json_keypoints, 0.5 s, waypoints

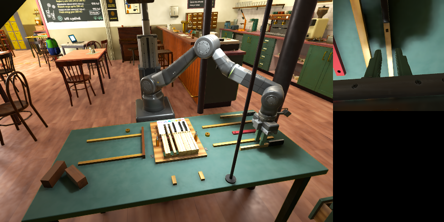R 565 454 791, -1 0 -100, 100 1 -1, 24. Base. Camera 1131 -67 1323, -86 12 -49, 16 99 -3
{"arm": {"points": [566.0, 454.1, 911.4, 543.3, 453.9, 791.5, 587.6, 454.2, 791.3]}, "base": [0.0, 0.0, 0.000]}

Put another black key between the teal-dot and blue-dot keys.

{"arm": {"points": [566.4, 450.8, 890.8, 543.8, 450.7, 770.9, 588.1, 451.0, 770.8]}}
